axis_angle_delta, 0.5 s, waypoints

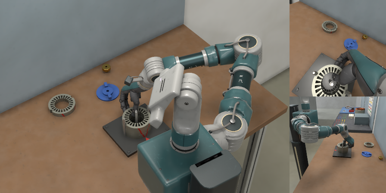R 460 -35 73, -30 27 -91, 94 22 -25, 25, tips 14 25 124, 22 65 125, 2 66 124, -10 43 56, -22 42 51. Base. Camera -609 477 1420, 60 -32 -73, -49 -87 -1

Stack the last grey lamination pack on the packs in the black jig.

position: 0.0 0.1 3.0; rotation: -0.35 0.84 0.41 0.1; gripper: 3.2; thumb: 0.1 -0.2 0.0; index: 0.1 0.4 0.0; middle: 0.3 0.4 0.0; ring: 0.0 -0.4 0.8; little: 0.1 -0.2 0.5
base: 0.0 0.0 0.0
